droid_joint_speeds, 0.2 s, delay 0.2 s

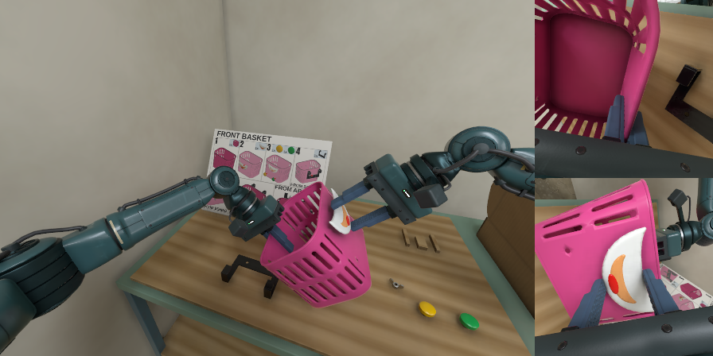R joints 91 77 -78 118 -63 60 62, 429 -207 242, 28 66 -70, 28 64 71, 50. L joints 75 11 -75 71 110 -72 -151, 472 -103 124, -28 -65 -71, 27 66 -70, 2. Torso joints 379. Base. Camera 120 -12 504, 87 -12 -48, -13 -99 0

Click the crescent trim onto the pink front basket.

[-0.03, -0.04, -0.02, -0.01, -0.03, -0.03, 0.02, 0.64, 0.00, 0.00, 0.00, 0.00, 0.00, 0.00, 0.00, 1.00, 0.000, 0.000, 0.000, 0.00]
